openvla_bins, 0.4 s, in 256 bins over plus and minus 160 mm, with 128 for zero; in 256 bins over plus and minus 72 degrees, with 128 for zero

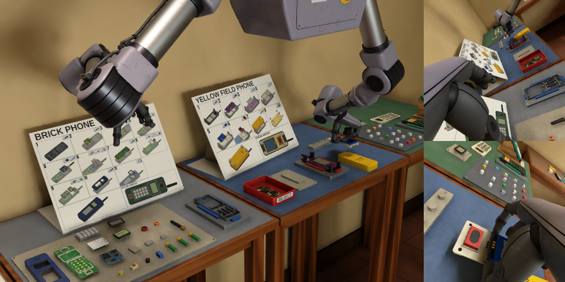R 483 4 1924, -1 91 41, 86 -20 47, 28, tips 15 18 109, 24 76 110, 5 45 63, -12 43 56, -28 40 50. L -209 -24 1386, 16 88 45, -64 45 -63, 96, tips 15 12 123, 26 -105 124, 5 -106 125, -16 -106 122, -40 -102 103. Base. Camera 767, -3 -93 -36

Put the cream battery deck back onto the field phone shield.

87 145 86 129 127 128 35 128 128 128 128 128 128 128 128 128 128 128 128 128 128 128 128 128 128 128 128 128 255 128 128 128 128 128 128 128 128 128 128 128 128 128 128 128 128 128 128
